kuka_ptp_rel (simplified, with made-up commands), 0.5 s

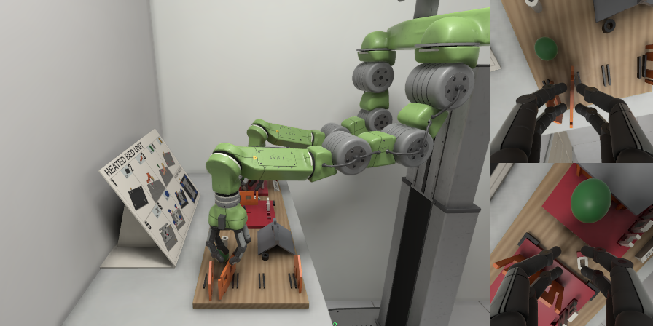R joints -8 -10 68 46 130 118 -72, 551 -174 76, 14 -16 -98, -78 -62 -1, 29, tips 18 -22 147, 18 23 147, -18 23 146, -18 -23 146. L joints 12 26 49 21 40 -119 10, 624 315 102, 0 0 -100, -95 31 0, 13, tips 18 15 147, 18 -15 147, -18 -15 147, -18 14 147. Torso joints 807. Base. Camera 596 978 582, -2 -94 -33, -100 2 -1

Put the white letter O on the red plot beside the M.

R: PTP_REL {A1 -2.27, A2 -7.50, A3 -1.40, A4 6.74, A5 -2.34, A6 -8.85, A7 3.67}
R: GRIP(29.4)
L: PTP_REL {A1 -0.02, A2 0.36, A3 -0.41, A4 -0.13, A5 -0.12, A6 0.20, A7 -0.09}
